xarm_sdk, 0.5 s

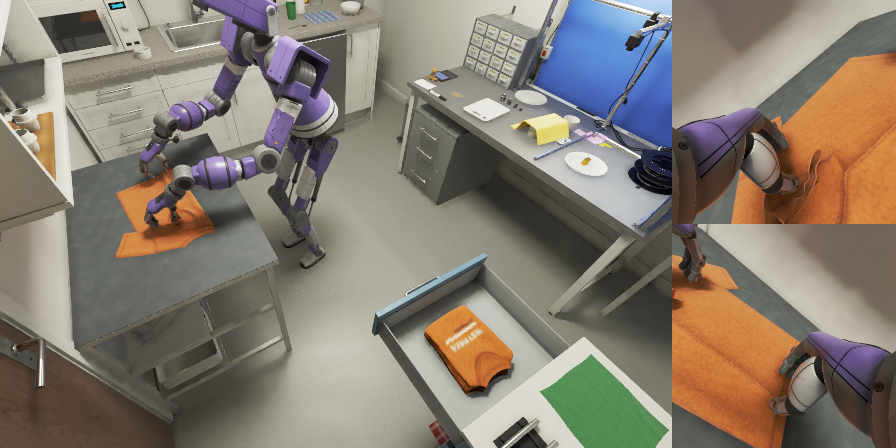R 576 -142 44, 3 0 -100, 100 2 3, 38, tips 15 20 124, 21 73 125, 4 73 125, -13 74 122. L 649 126 30, 11 -4 -99, -95 29 -12, 43, tips 15 -18 124, 21 -76 126, 4 -76 125, -13 -76 122. Base. Camera 667 1196 973, -41 -52 -75, -79 61 0
right.set_servo_cartesian([576.5, -142.0, 44.3, 178.2, 0.1, 90.9])
right.set_gripper_position(337)
right.move_thumb(15.1, 20.3, 124.2)
right.move_index(20.8, 73.3, 125.5)
right.move_middle(4.1, 73.5, 124.9)
right.move_ring(-12.7, 73.5, 121.7)
left.set_servo_cartesian([649.2, 126.0, 29.7, -173.2, -0.1, -107.0])
left.set_gripper_position(377)
left.move_thumb(15.1, -18.1, 124.1)
left.move_index(21.3, -75.5, 125.7)
left.move_middle(3.8, -75.7, 124.9)
left.move_ring(-12.6, -76.2, 121.5)
base.move(0.0, 0.0, 0.0)

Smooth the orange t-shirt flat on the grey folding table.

right.set_servo_cartesian([600.7, -142.4, 83.1, 178.3, 0.1, 90.9])
right.set_gripper_position(340)
right.move_thumb(14.9, 19.6, 124.2)
right.move_index(20.7, 73.3, 125.5)
right.move_middle(4.1, 74.0, 125.1)
right.move_ring(-12.6, 73.2, 121.6)
left.set_servo_cartesian([680.2, 126.9, 32.4, -167.9, -0.1, -100.8])
left.move_thumb(15.1, -17.4, 124.9)
left.move_index(21.2, -76.1, 125.8)
left.move_middle(3.8, -75.7, 124.8)
left.move_ring(-12.5, -76.2, 121.5)
base.move(0.1, 0.1, 0.0)
